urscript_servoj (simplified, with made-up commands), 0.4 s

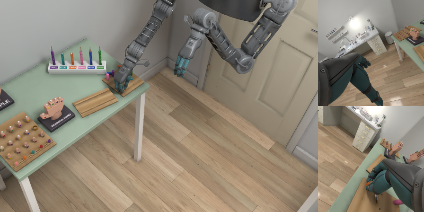R joints -12 19 -5 101 3 -53 25, 462 -318 793, 0 1 -100, 98 -20 0, 6, tips 15 36 124, 23 57 125, 6 57 125, -10 40 62. L joints 25 -9 -37 120 -16 -115 29, 460 -3 1138, 0 0 -100, -100 0 0, 96, tips 15 12 123, 21 -106 124, 4 -106 125, -13 -107 122. Torso joints 467. Base. Camera 1612 474 2301, -58 -29 -76, -52 85 7
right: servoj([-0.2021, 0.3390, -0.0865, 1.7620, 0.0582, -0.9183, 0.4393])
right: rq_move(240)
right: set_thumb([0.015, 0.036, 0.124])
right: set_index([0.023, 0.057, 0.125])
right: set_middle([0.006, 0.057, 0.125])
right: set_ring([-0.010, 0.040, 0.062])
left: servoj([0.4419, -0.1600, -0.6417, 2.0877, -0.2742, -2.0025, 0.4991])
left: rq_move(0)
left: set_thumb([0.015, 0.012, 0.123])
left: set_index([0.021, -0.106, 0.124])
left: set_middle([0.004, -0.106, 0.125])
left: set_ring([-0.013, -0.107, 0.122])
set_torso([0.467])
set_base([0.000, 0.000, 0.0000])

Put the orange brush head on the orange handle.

right: servoj([-0.2112, 0.3657, -0.0594, 1.9039, 0.0939, -1.0496, 0.4317])
right: rq_move(255)
right: set_thumb([0.016, 0.047, 0.120])
right: set_index([0.022, 0.052, 0.124])
right: set_middle([0.006, 0.052, 0.123])
right: set_ring([-0.010, 0.041, 0.057])
